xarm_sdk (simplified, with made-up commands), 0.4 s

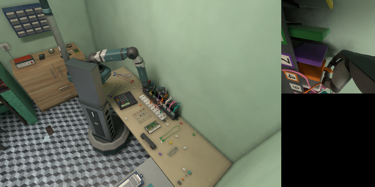R 215 -641 172, -34 -76 -55, 86 -49 15, 4, tips 16 33 106, 18 58 108, 6 45 63. Base. Camera -797 -754 1249, 64 24 -73, 37 -93 1
arm.set_servo_cartesian([214.9, -641.1, 172.0, 165.0, 54.9, 48.1])
arm.set_gripper_position(32)
arm.move_thumb(16.2, 33.0, 106.0)
arm.move_index(18.5, 58.0, 108.0)
arm.move_middle(6.5, 45.3, 62.6)
base.move(0.0, 0.0, 0.0)

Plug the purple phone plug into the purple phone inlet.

arm.set_servo_cartesian([213.0, -641.0, 193.4, 164.9, 55.0, 48.0])
arm.set_gripper_position(72)
arm.move_thumb(17.2, 30.5, 106.1)
arm.move_index(17.5, 64.0, 107.4)
arm.move_middle(6.5, 43.5, 71.7)
base.move(0.1, 0.0, 0.0)
